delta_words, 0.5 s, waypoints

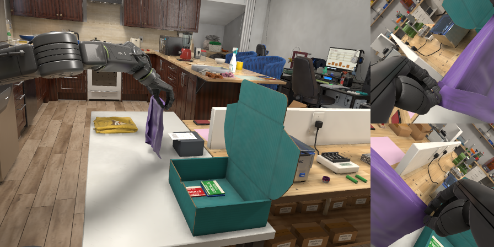R -56 265 983, 12 99 6, 89 -14 44, 0, tips 14 38 102, 18 51 105, 3 48 104, -10 44 102, -23 46 92. L -110 264 1165, 14 99 0, -99 14 -2, 0, tips 14 -37 102, 18 -47 105, 4 -46 105, -11 -43 102, -23 -44 92. Base. Camera 1302, 3 31 95, 100 -9 0

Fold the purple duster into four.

R left 2 near 2 ccw 3 tipleft 1t501512495i499488496m500496498r500501500l500501500 L left 12 down 1 near 3 tipaway 1 cw 13 tipleft 1t501485493i499510496m500504498l500500500 B500500500
